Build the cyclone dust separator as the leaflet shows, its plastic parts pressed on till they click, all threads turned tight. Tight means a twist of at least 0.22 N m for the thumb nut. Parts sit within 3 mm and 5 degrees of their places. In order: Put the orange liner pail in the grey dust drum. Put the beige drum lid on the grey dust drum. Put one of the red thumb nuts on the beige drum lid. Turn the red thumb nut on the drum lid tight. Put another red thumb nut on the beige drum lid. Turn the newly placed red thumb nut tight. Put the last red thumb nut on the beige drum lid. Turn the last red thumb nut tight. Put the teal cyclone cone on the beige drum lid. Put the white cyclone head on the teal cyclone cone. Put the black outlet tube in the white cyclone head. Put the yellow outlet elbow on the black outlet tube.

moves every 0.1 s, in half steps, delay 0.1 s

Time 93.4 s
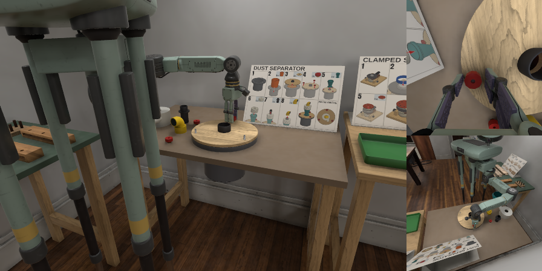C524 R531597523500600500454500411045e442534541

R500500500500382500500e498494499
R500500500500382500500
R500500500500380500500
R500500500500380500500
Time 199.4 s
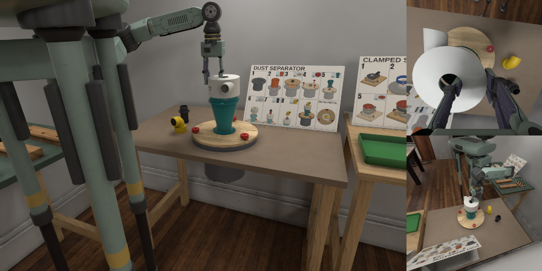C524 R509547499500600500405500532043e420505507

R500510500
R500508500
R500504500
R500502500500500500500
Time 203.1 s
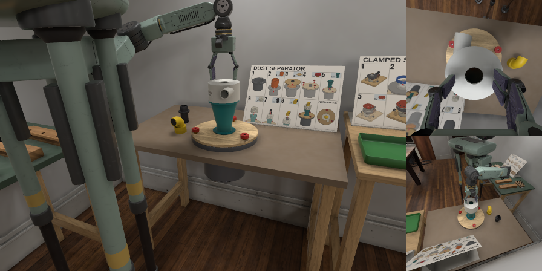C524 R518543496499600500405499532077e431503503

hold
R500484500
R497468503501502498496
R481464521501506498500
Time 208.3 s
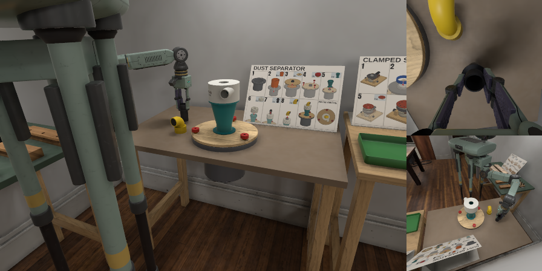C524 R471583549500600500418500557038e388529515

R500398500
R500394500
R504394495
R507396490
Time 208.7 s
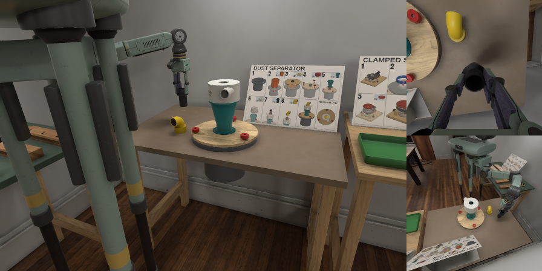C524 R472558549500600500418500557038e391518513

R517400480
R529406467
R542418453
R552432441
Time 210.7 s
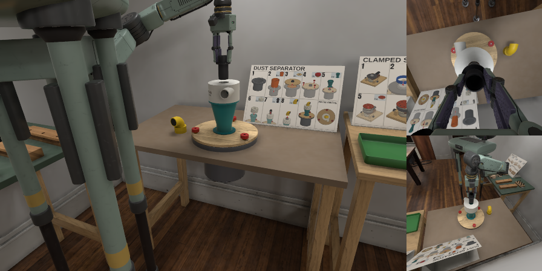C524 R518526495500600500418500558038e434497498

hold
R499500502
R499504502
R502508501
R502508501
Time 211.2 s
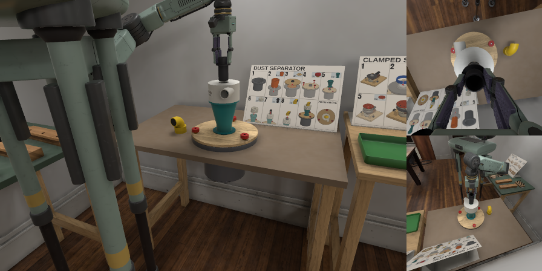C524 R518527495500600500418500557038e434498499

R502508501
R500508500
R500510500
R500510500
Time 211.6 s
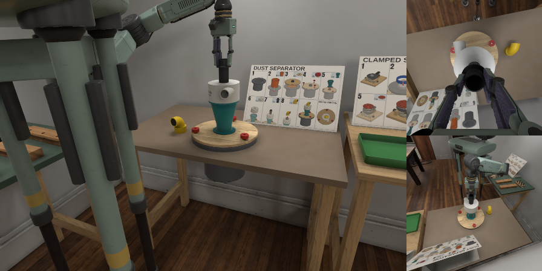C524 R519529496500600500418500557038e434498499

R500508500
hold
hold
hold
R500514500
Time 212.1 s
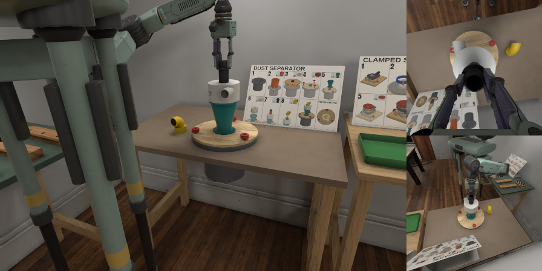C524 R519530496500600500418500557038e434499500

R500528500
R500536500
R501538498
R499538497
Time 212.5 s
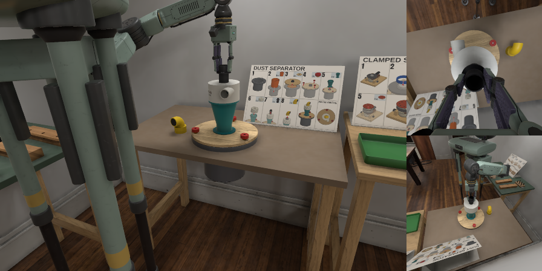C524 R519536495500600500418500558038e432502502

R500534500
R500526500
R500516500
R500512500
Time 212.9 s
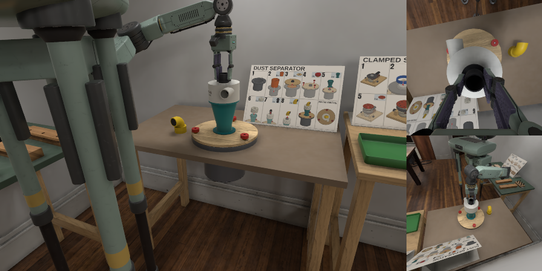C524 R518543495500600500418500557038e432504504

R500514500
R500518500
R500522500
R500524500
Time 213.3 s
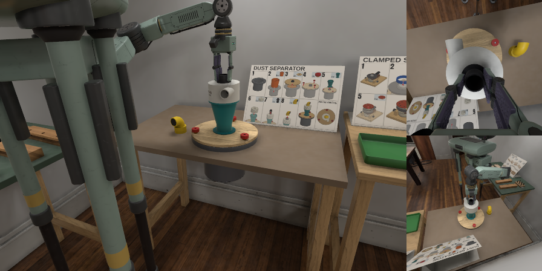C524 R518543495500600500418500557038e431504504

R502520501
R502516501
R500510500
R500504500
R500500500
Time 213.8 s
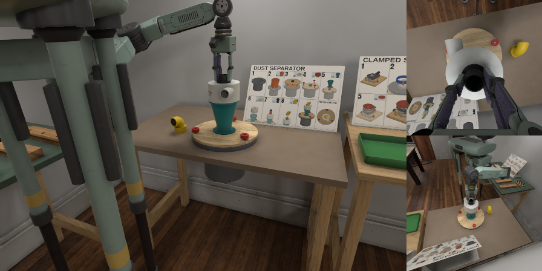C524 R518543495500600500418500557038e431504504

hold
hold
R502498501500500500518
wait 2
R500500500
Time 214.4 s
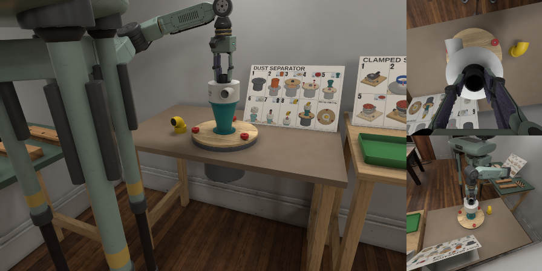C524 R519543495500600501418500557044e431504504

hold
hold
R500492500
R500476500
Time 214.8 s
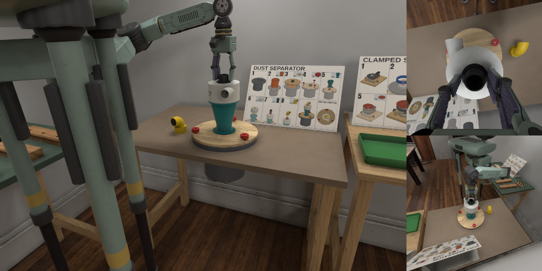C524 R519543495500600500418500557056e432504503

R496454501500500500503
R491434503500502500500
R469446513500504500506
R436480530e435490513
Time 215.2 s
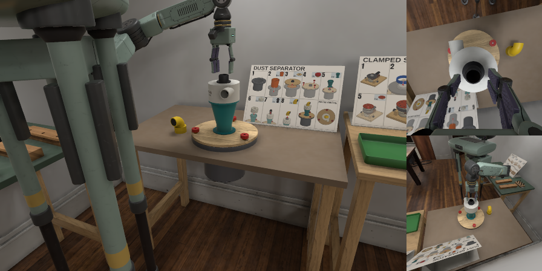C524 R517532496500600500419500558060e430500501

R411510541498502499504e408502525
R406520544498504499500
R406520544499504502505
R409518542499504502500
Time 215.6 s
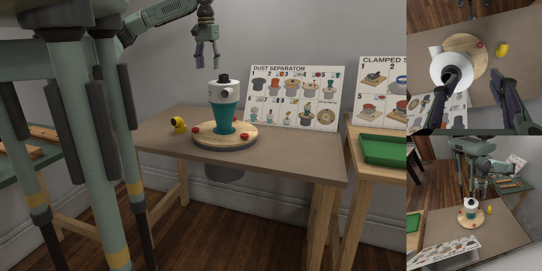C524 R498534505501600500420501560067e410501507

R409524542499504502504
R409532542499504502500
R416546538
R431562531499502502500
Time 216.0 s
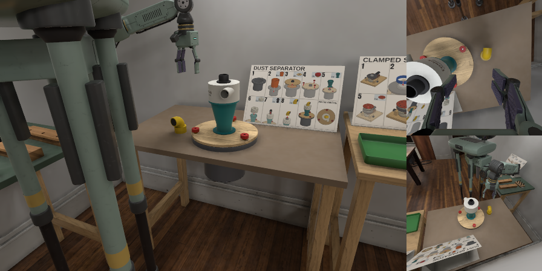C524 R478540514501600500422500563073e390508509

R448582523499502502503
R470592514
R486598506
R495598503
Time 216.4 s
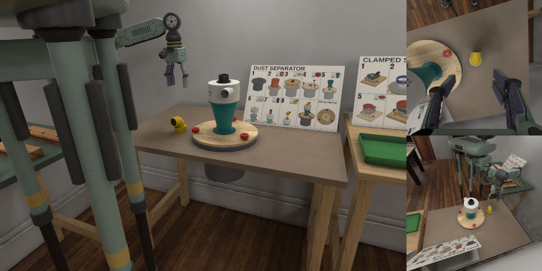C524 R469558518500600500423500563076e381519511

R497590501
R500576500
R501556498
R501540498
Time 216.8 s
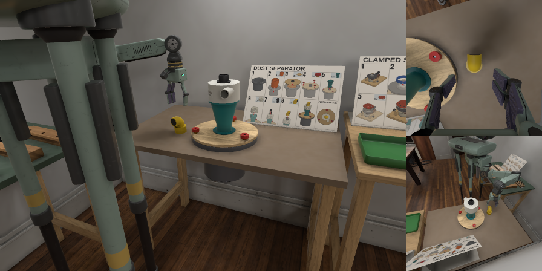C524 R468576518500600500423500563076e379527512

R500522500
hold
hold
R500500500
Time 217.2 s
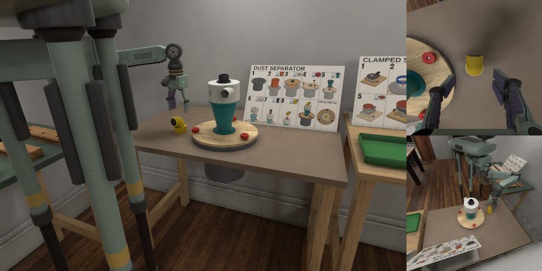C524 R468580518500600500423500563076e379528513

hold
R498508499500502500500
R498522499
R498536499501502498500
R498546499
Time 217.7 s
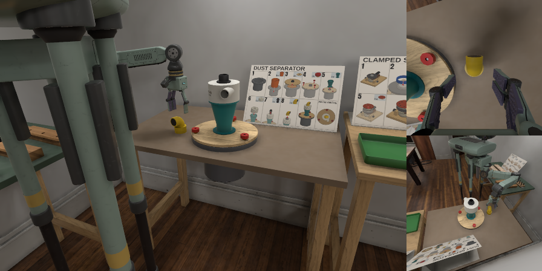C524 R468584518500600500423500564076e378531513

R498550499
R500552500
R500550500
R500552500
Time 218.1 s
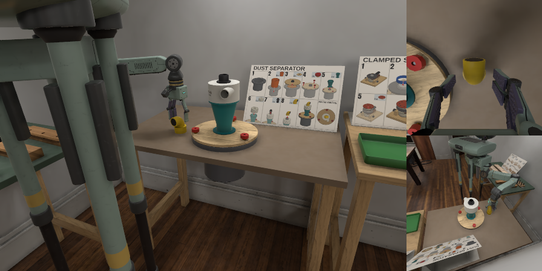C524 R468595518500600500423500564076e377536513

R500546500
R501534498
R501522498
hold
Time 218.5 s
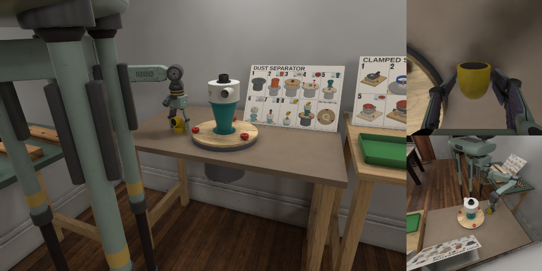C524 R468604518501600500423500564076e377540514

hold
R499498502500500500460
R499500502500500500460
R500500500500500500460
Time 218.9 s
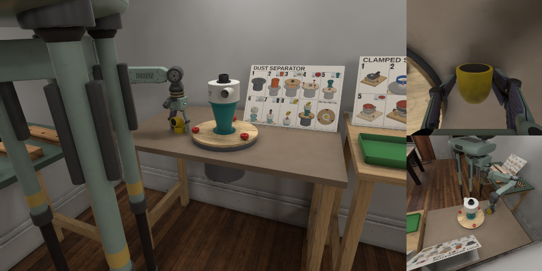C524 R468604518501600500423500564072e377540514

R500500500500500500460
R500500500500500500460
R500500500500500500490
R500500500500500500490
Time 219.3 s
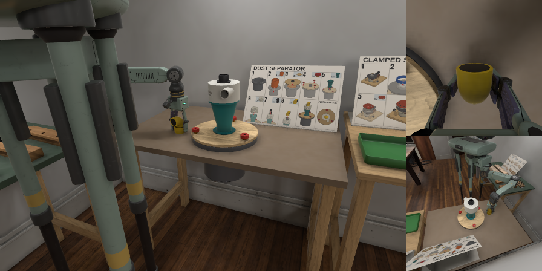C524 R468604518501600500423500564056e377540514

R500500500500500500490
hold
hold
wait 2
R500482500500498500500
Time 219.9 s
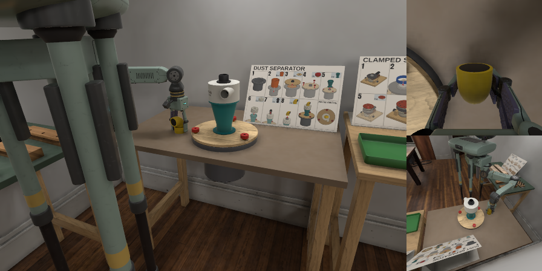C524 R468604518501600500423500564055e377540514

R500460500500492500500
R500432500499478502500
R500412500499462502500
R500398500500454500500
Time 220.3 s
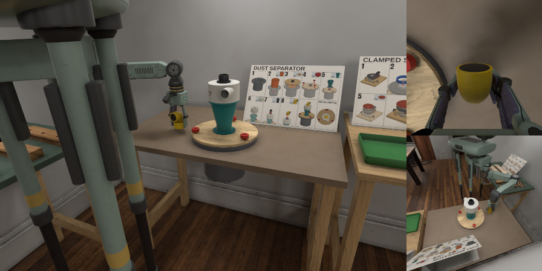C524 R468593518500600500416500555055e378533513

R502392501500452500500
R502390501500452500500
R504390499500450500500
R512394495500448500500
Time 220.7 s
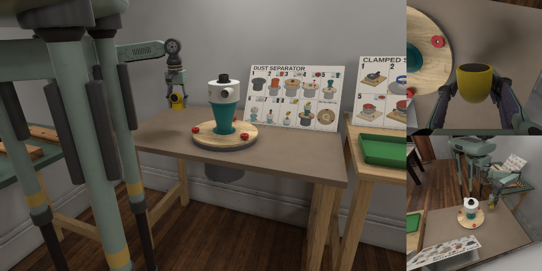C524 R468570518500600501402500521055e379519510

R522396490500444500500
R539402483499442502500
R552410477499440502500
R568422471500440500500e574456492
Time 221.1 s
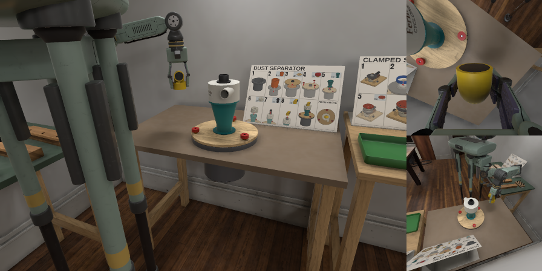C524 R476545515499600500404499472055e389503506

R578438466501442498500e583472495
R590452461501444498500e595486499
R596462457500446500500e599484492
R596468457502450501500e601488486
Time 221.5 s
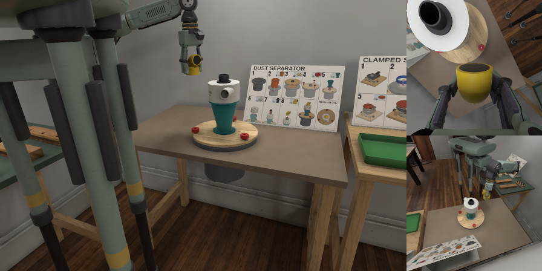C524 R492534507499600500421499439055e409499505

R596472457503452499500e600496482
R591476460501454498500e595492473
R583480463501458498500
R556504476503470499500
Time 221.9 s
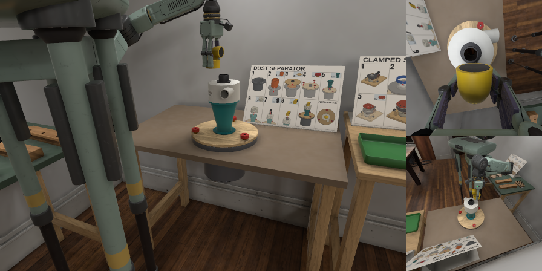C524 R515528497499600500451499413055e430496499

R527530488503484499500
R509536499
R502524501
R500512500
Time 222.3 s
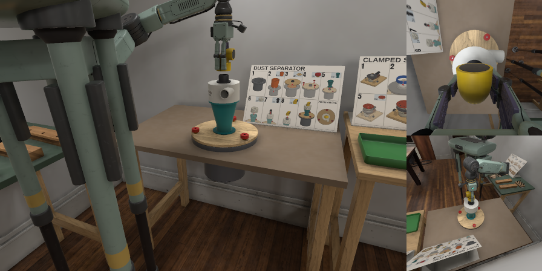C524 R518533496499600501457500409055e432498499

hold
hold
hold
R498502499
R498506499
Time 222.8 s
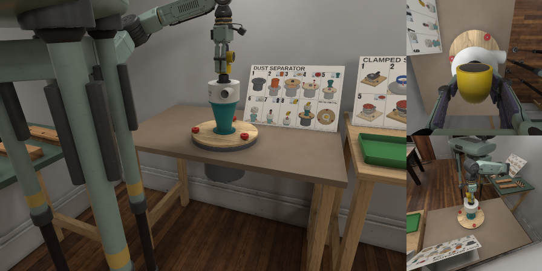C524 R518534496499600501457500410055e432498500

R498508499
R498508499498500499500
R500508500
R500508500
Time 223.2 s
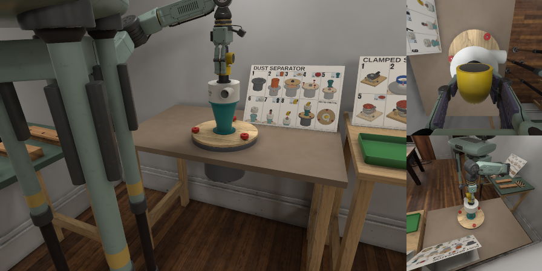C524 R518536495500600500457500410055e431499501

R500508500
R500508500
R500506500
R500504500
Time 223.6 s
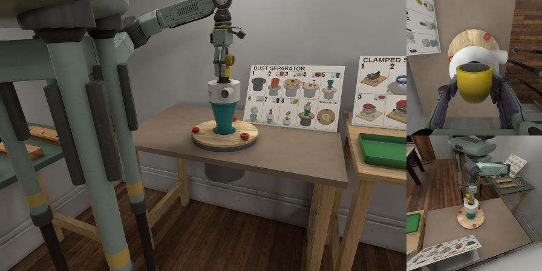C524 R518538495500600500457500410055e431500501

hold
hold
hold
R503510499503500499500
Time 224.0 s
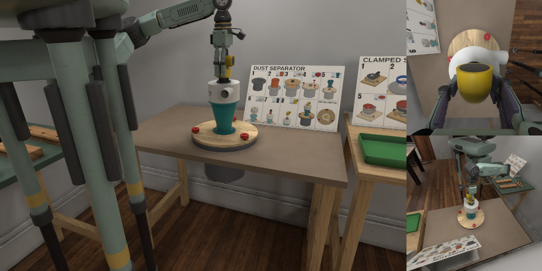C524 R518538495500600500457500410055e431500501

R503522499
R502522501
R502516501
R500512500
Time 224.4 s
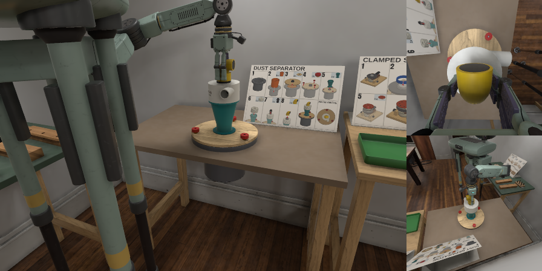C524 R518542495500600501457501410055e431501502

R501512498
R501518498
R502522501
R502522501
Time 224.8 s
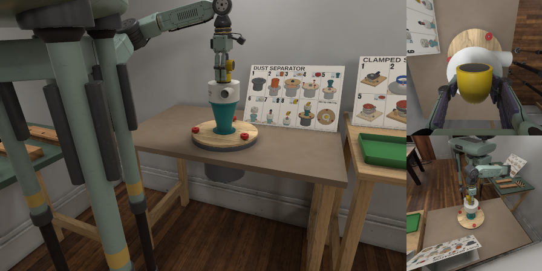C524 R518542495500600501457501410056e431502502

hold
R503516499
R503510499
R503504499
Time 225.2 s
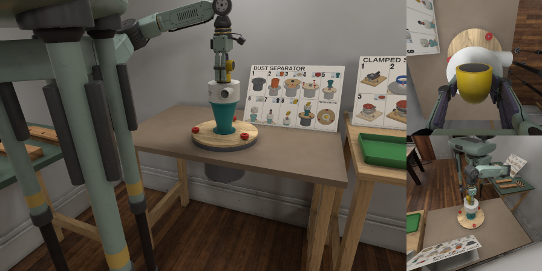C524 R518542495500600501458501409055e431502502

R503500499
hold
hold
R500500500
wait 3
R500500500500500500520
hold
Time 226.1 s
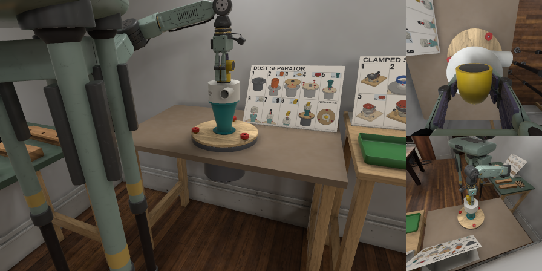C524 R518542495500600501458501409056e430501502

hold
hold
hold
hold
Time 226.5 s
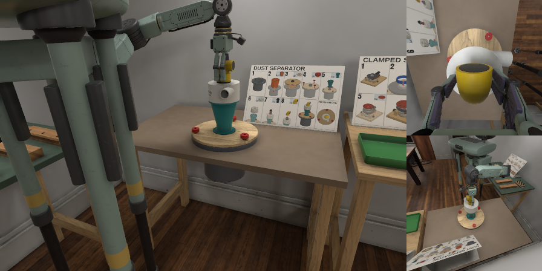C524 R518542495500600501458501409076e430501502

R502494501
R503480499
R501462498
R501442498
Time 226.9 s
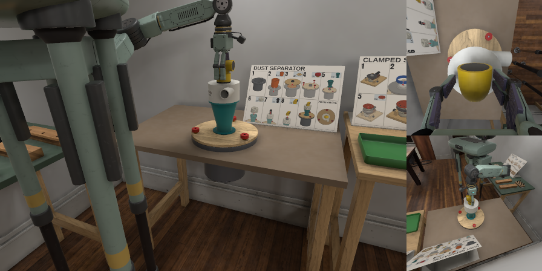C524 R519539495500600501458501409076e431500501

R500428500
R501420498
R499426489
R496444461e512482481
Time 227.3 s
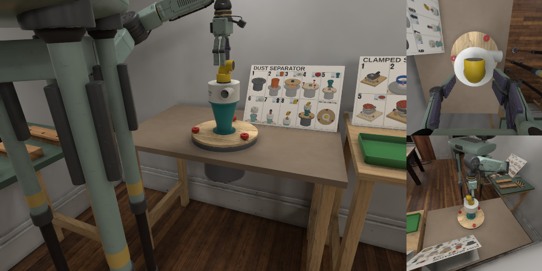C524 R518523495500600501458501409076e434494496

R490466434e507492492
R486486418e501496496
R486496418e501498498
R490500427e503498497
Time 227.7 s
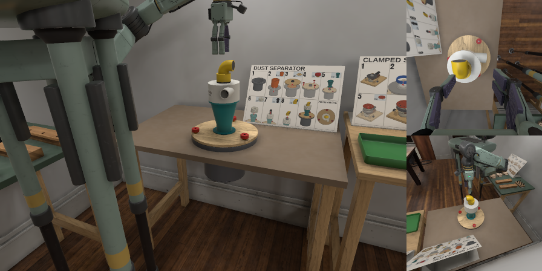C524 R516517478500600502458502409076e435492494

R492500441e505498497
R494500460e505500497
R495502475
R497502489
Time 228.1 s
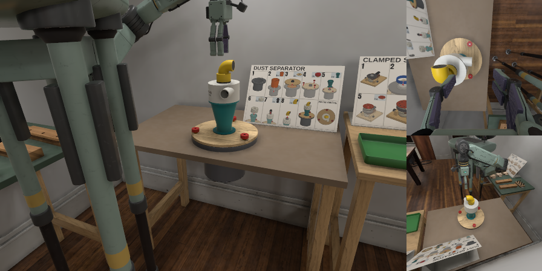C524 R514517469500600501457501410076e435492494

hold
hold
hold
hold
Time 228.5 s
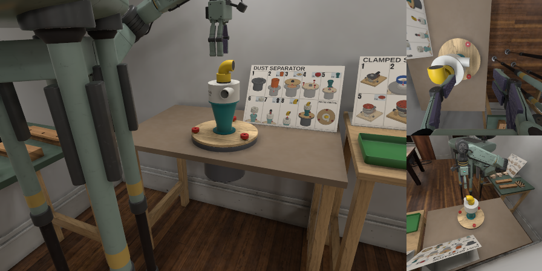C524 R514517468500600501458501409076e435492494

hold
hold
hold
hold
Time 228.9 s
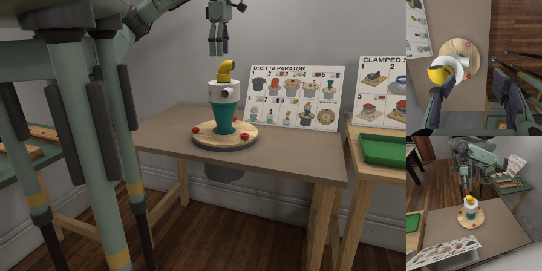C524 R514517468500600501457501409076e435492494

hold
hold
hold
hold
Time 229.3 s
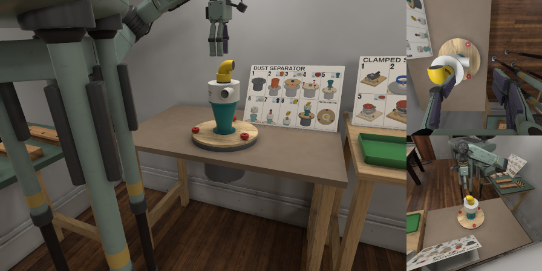C524 R514517468500600501458501409076e435492494

done
